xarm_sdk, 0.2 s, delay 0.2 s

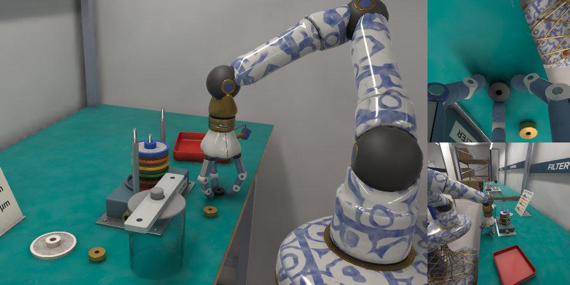R 323 -235 17, -1 0 -100, -26 96 1, 39, tips 0 -28 146, 23 13 146, -24 14 146. Base. Camera 393 639 475, -6 -93 -36, -100 4 5
arm.set_servo_cartesian([322.7, -235.2, 16.9, 179.7, -0.3, -164.7])
arm.set_gripper_position(230)
arm.move_thumb(0.0, -27.6, 146.5)
arm.move_index(23.1, 13.4, 146.3)
arm.move_middle(-23.9, 13.6, 146.0)
base.move(0.0, 0.0, 0.0)

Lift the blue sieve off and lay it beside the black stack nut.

arm.set_servo_cartesian([323.0, -235.5, 77.3, 179.7, -0.2, -170.4])
arm.set_gripper_position(236)
arm.move_thumb(0.0, -27.5, 146.5)
arm.move_index(24.2, 13.7, 146.3)
arm.move_middle(-23.9, 13.8, 146.0)
base.move(-0.1, 0.0, 0.0)
